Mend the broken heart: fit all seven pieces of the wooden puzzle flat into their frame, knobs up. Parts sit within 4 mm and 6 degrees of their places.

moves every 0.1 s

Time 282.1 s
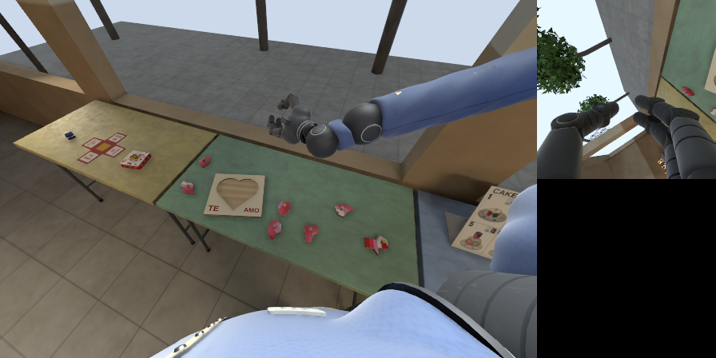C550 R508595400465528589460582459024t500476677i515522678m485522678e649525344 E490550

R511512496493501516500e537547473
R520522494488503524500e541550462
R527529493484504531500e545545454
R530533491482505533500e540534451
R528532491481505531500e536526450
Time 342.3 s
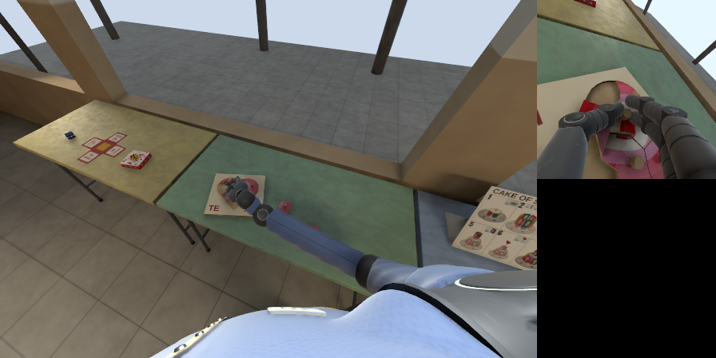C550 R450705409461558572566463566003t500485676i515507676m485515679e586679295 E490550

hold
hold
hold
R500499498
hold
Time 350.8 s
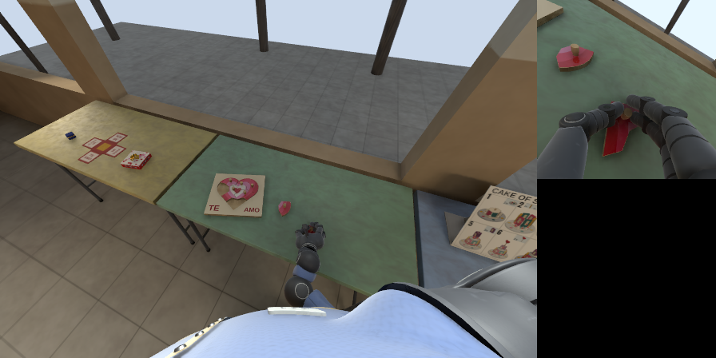C550 R546711353524560576595469495005t500485677i515509678m485517679e593680204 E490550

hold
Rm500491497
R499496500
R499492500
R499485499
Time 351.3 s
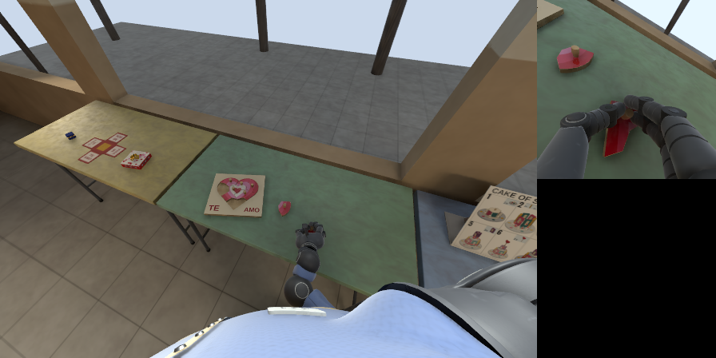C550 R546709353524561576595469495001t500487676i515505676m485517679e592680204 E490550

R499478499
R499475499e478503492
R499476499e468503485
R499481499e474502488
R500486500e487501496
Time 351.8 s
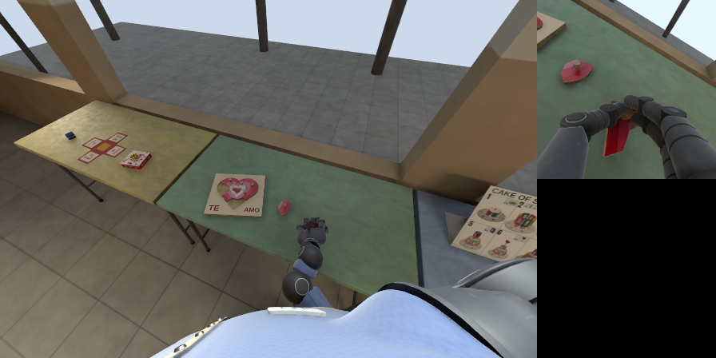C550 R546698353523561576595469495001t500488676i515505676m485517679e581682200 E490550

R500493500e498500500
R500498500501501500500e501500501
hold
Rt500506498m500490496
R498498499
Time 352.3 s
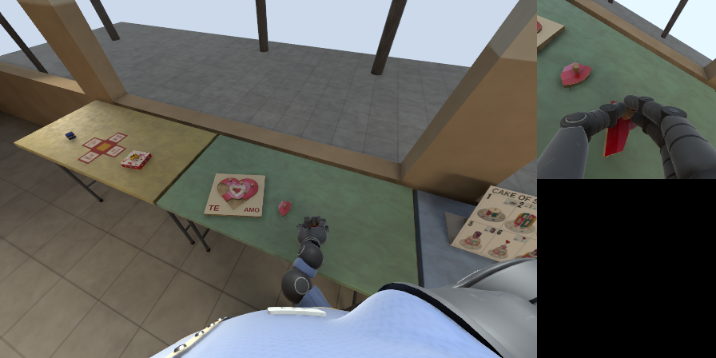C550 R547697353524560576595469494001t500488676i515505676m485517679e579682200 E490550

hold
R498499500500499500500t500505498m500491496
R495499501500496500500t500504499i500501501m500492497
R490499503500492500500
R484498506500488499500
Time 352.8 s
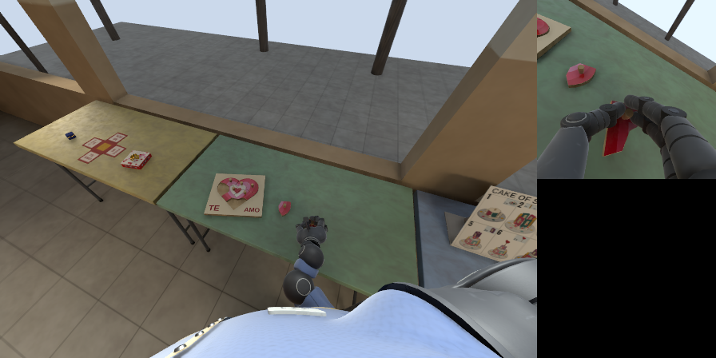C550 R544697354520560577595469500002t500487676i515506676m485517678e584681201 E490550

R479498508500484499500t500504498i500501500
R476499509500481500500
R475499509500480500500
R474499509500479500500t500503499e580475539
R473498509500479500500e581470547
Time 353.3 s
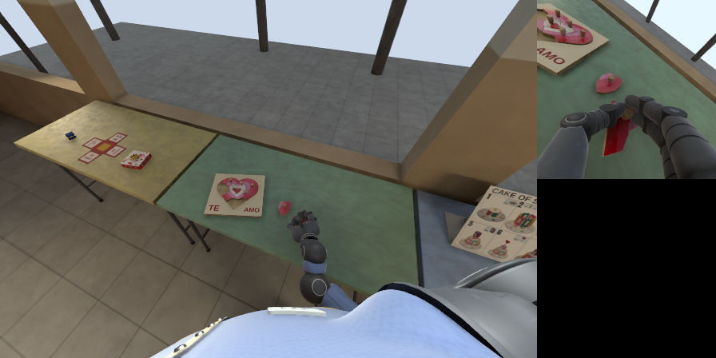C550 R531697359495560580590467530002t500487676i515506676m485517678e612675213 E490550

R473498509500479501500e579466553
R474499509500479501500e573463556
R474499509500479500500e566462560
R474499508500479500500
R475499509500479500500
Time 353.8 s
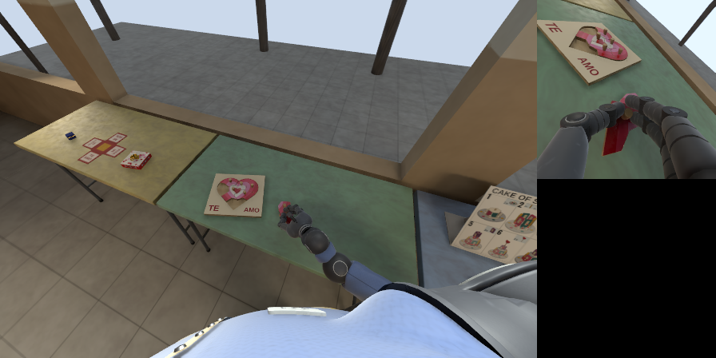C550 R517697364469560574574466559003t500486677i515507676m485516678e640661239 E490550

R475499509500478501500
R475499509499478501500
R475499509499479500500
R474498510500479500500
R474499510500479500500
